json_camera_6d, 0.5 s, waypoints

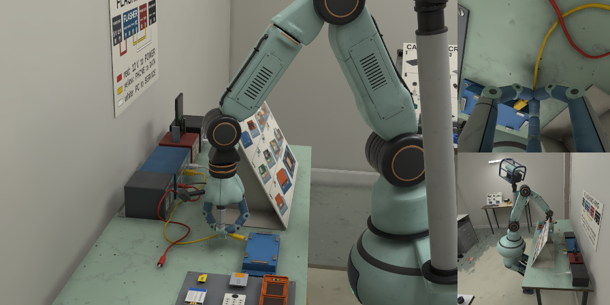R -9 184 1325, 3 93 36, 15 -36 92, 1, tips 0 -8 133, 8 4 132, -6 5 133. Base. Camera 1472, 2 -93 -36
{"arm": {"position": [-0.009, 0.184, 1.325], "rotation": [-0.988, -0.030, 0.151, 0.152, -0.358, 0.921], "gripper": 0.001, "thumb": [0.000, -0.008, 0.133], "index": [0.008, 0.004, 0.132], "middle": [-0.006, 0.005, 0.133]}, "base": [0.000, 0.000, 0.000]}

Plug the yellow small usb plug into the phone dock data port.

{"arm": {"position": [-0.009, 0.178, 1.322], "rotation": [-0.988, -0.029, 0.151, 0.151, -0.358, 0.921], "gripper": 0.000, "thumb": [0.000, 0.001, 0.126], "index": [-0.004, -0.003, 0.122], "middle": [0.008, -0.004, 0.121]}, "base": [0.000, 0.000, 0.000]}
